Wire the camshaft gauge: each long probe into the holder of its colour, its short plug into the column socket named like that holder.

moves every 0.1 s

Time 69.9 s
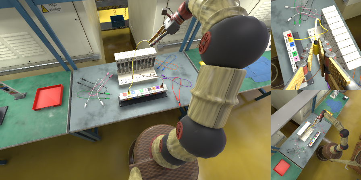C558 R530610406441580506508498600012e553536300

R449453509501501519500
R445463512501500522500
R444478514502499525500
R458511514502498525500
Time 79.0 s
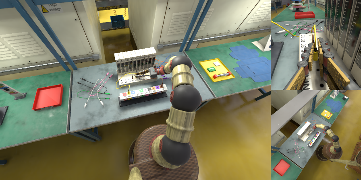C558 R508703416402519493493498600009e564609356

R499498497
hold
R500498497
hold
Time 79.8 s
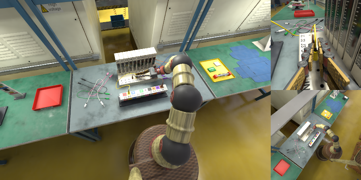C559 R508703415402521494493498600009e564607353

R501498498
R506494499
R511488500
R514476500
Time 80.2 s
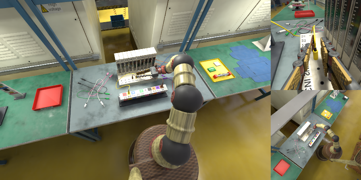C559 R511701415402521494493499600023e565606353

R512467500500500499517
R503461500500500491500
R490463499501500482500
R470465497501501475500
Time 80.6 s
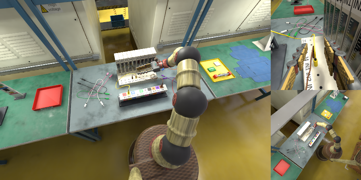C559 R510687415407536494494499600040e563590347

R454471493501501471500
R444480490500501469500
R442488487500501470500
R443498484501501472500
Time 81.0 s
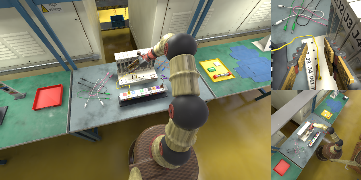C558 R489680411429570496496501600040e545566335

R444503481501501474500
R445509477501501475500
R447512475501502476500
R449517473502503478500
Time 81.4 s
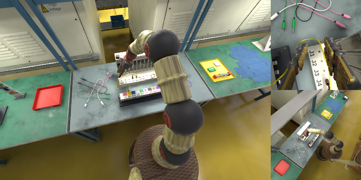C559 R467685402458591498498501600040e526558326

R451520472502503479500
R454524469502503480500
R457525469502504481500
R459528468502506482500
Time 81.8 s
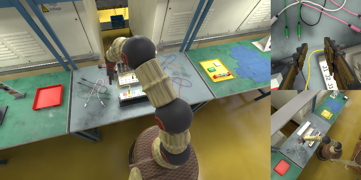C558 R448696390485599502503498600040e507560321

R462530467502507482500
R467531469502508483500
R473529474502509485500
R484524481501510488500
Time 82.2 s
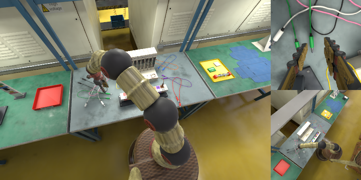C558 R437707380507600505512494599040e489570319

R493517489500509491500
R499507496
R501501498500502499500
hold
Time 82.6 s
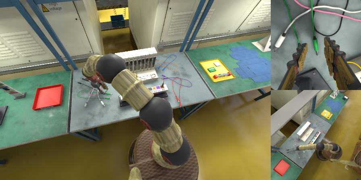C558 R435712377515599504520493598040e483575319

R501498499
hold
R501502499500498500482
R503506497500496500500
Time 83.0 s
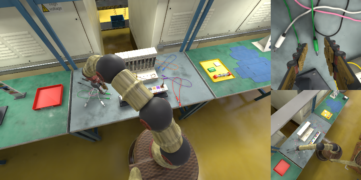C558 R434712377515599504519493598040e483576319

R504510495500495501500
R504510494500494501500
R504511496500495501500
R505514498
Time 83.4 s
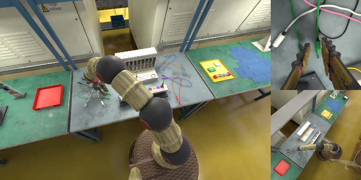C558 R435717376514599505511493599026e482577319

R505515500
R504513500
R502509500501500500500
R501505499
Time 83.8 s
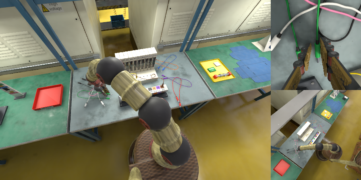C558 R436723376514599505511493599022e482580320

R502504498
hold
R502503499499500500485
hold
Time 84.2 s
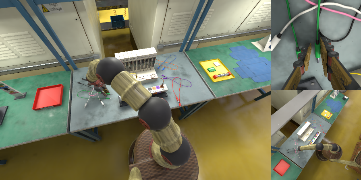C558 R436723376513599506511492599022e481580321

hold
hold
hold
hold
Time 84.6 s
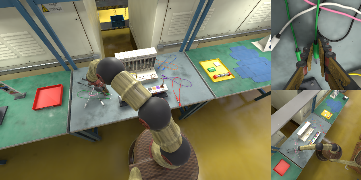C558 R436723376514599506511492599012e481581321

hold
hold
hold
hold
R501498498
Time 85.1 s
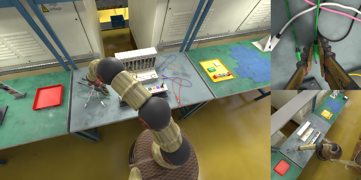C558 R436723376514599506511493599012e481581321

R501493498
R502484498
R502472499
R501461499
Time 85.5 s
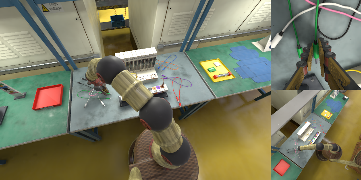C558 R437718376514599506511493599012e483577319

R500453499500502501500
R499443499500503502500
R499436498499503503500
R499431498500503503500
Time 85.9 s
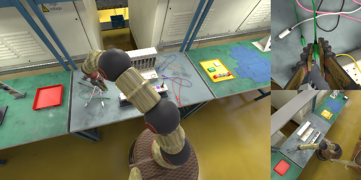C558 R436697375511599506514493599012e489564313

R499431498500504503500
R500431497500503504500
R500431496500503505500
R503431494500503505500
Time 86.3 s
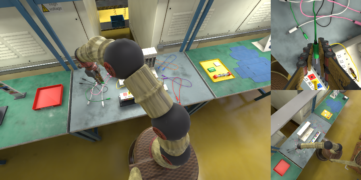C558 R435670375505600506519493598012e499551305

R504431493500503505500
R505431493501502506500
R505431493501502507500
R506431492501502508500
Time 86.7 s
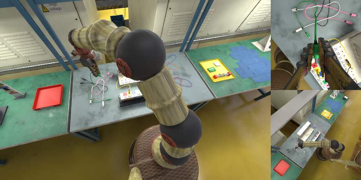C558 R436643372497600507523493597012e509540296

R506432492501502508500
R506432493501501508500
R506433492501500508500
R504436493501500509500
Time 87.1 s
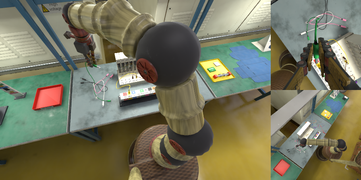C558 R438619370487599509525494597012e520532287

R502442492501500510500
R497450492501499510500
R493457492502498510500
R490462491501498510500
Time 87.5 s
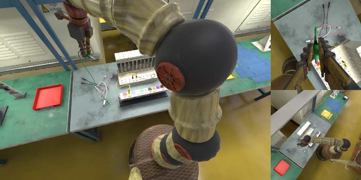C558 R437598367474596510525496597012e526528281

R488465490501498510500
R484469488501497509500
R480472486501495509500
R476478483500495508500
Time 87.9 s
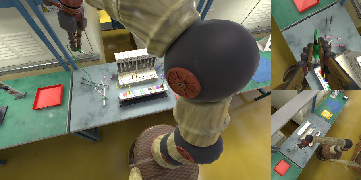C558 R430583362460591511521498598012e529527278

R474482482500495507500
R475487482500495506500
R477489483499495505500
R484491487499496504500
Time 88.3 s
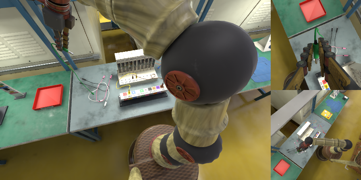C558 R419578356452588507514499599012e527527277

R489493491500497503500
R496496495
hold
R502498499
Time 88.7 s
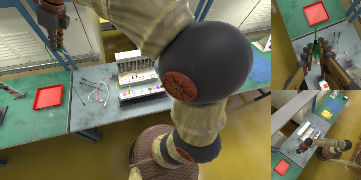C558 R416577353450586506511500599012e527527277

hold
hold
hold
hold
